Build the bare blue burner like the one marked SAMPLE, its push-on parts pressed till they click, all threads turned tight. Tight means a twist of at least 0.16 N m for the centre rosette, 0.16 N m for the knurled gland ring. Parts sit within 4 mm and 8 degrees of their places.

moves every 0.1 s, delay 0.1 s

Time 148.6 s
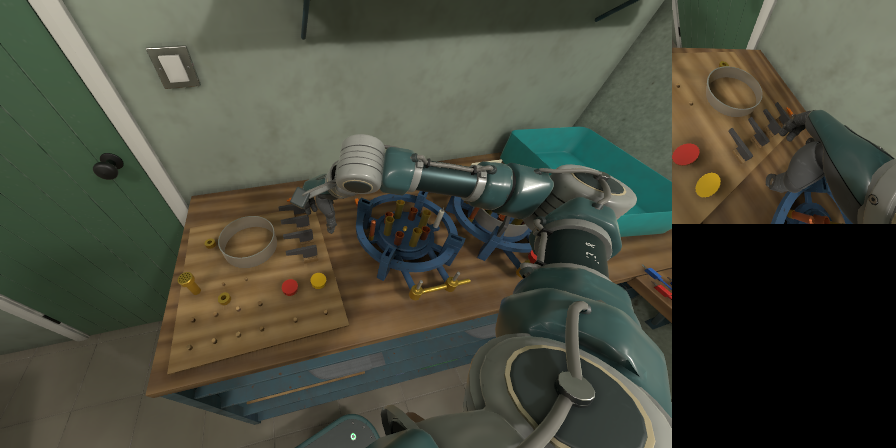C549 R492607348500600500440500580059t515508625i524582625m506582625r490540566l478539560e588567318 E472548

R440503477500499500500t500501500l501500499e441512526
R441504477i500498500m500498500l501500500
R441505477501499500500t500499500
R441507477t500506499i500497500m500497499r500500499l500500499
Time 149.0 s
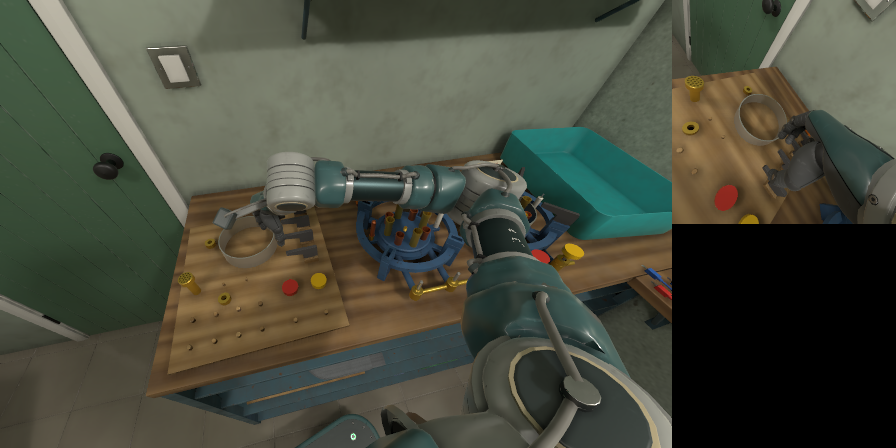C549 R466608338501600500439501579050t515513625i524578625m506577625r490540566l479539559e562573329 E472548

R440508478500499500500t500502500i500499500m500500499r501500500l500501500e439508505
R441510478t500503500i500498500m500499500r500501500e440506500
R443512478500499501500t500499500i500501500m500502501r500500501l500500501e444506495
R447514480501499501500
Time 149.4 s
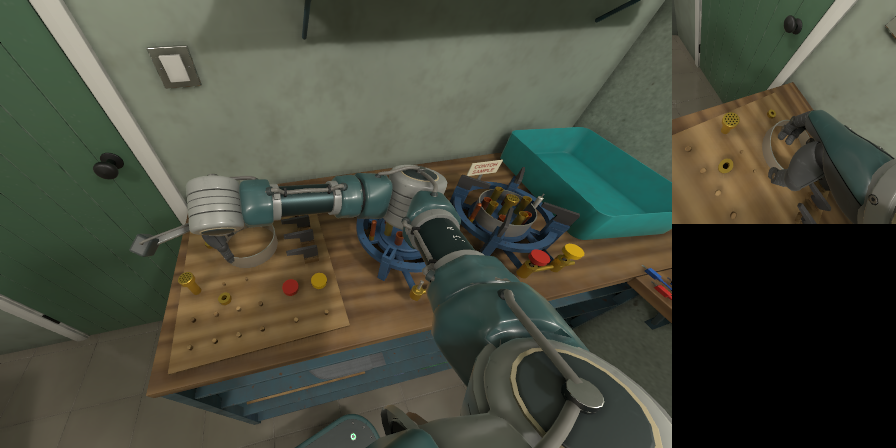C549 R440612329501600500438501579046t515516625i524576625m506576625r491540566l479539559e534577331 E472548

R455516483m500501500
R469518487
R482517492t500501500
R492511496
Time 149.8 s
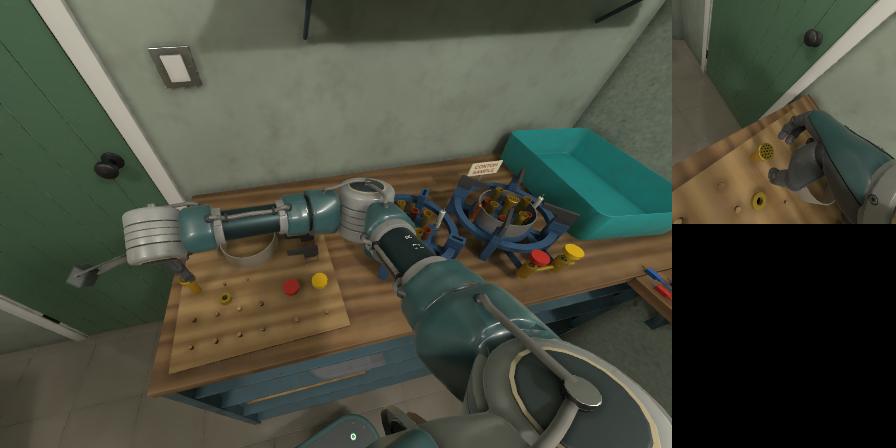C549 R421619322501600501438500578047t515516624i524577625m506578625r490540567l479539560e516581327 E472548

hold
R500499499500499500500
R500499499
hold
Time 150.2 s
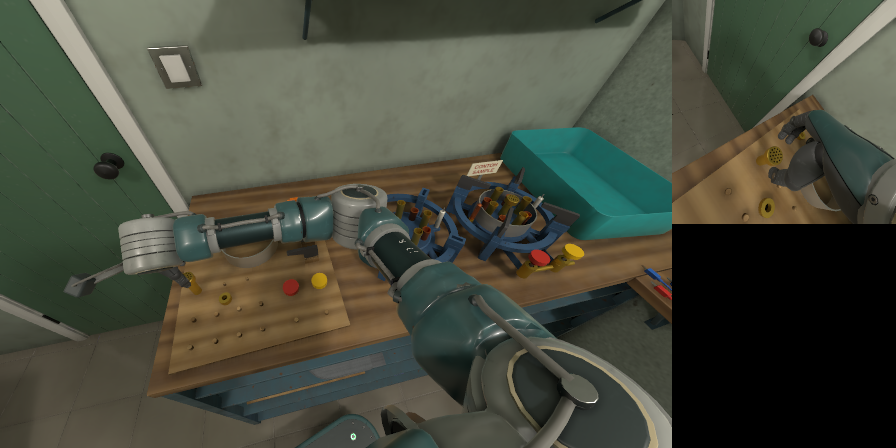C549 R419622321501600501437500578046t515516624i524577625m506578625r490540567l479539560e514582326 E472548

hold
hold
R500506499t500505500i500495500m500495500
R500512499
R500513499t500505500i500495500m500495500
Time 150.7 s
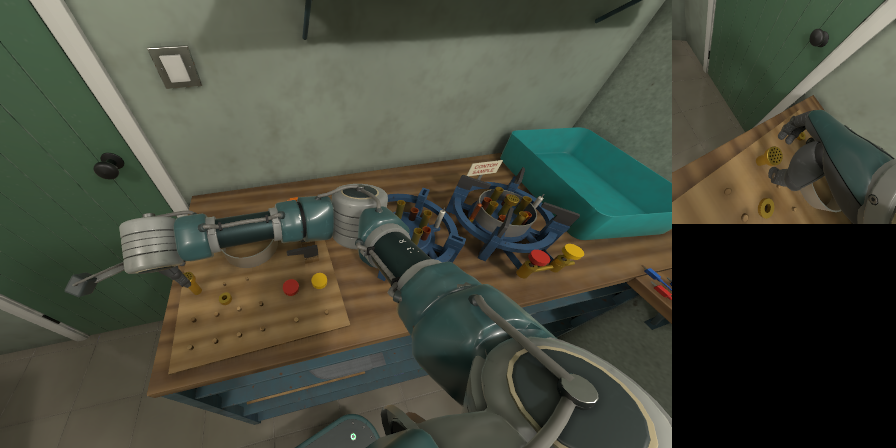C549 R419623321501600501437500578044t515517625i524576625m506577625r490540567l479539560e514583326 E472548

R500511499t500504500i500495500m500495500
R500506499t500504500i500495500m500495500
R500502498t500504500i500495500m500495500
Rt500505500i500495500m500495500
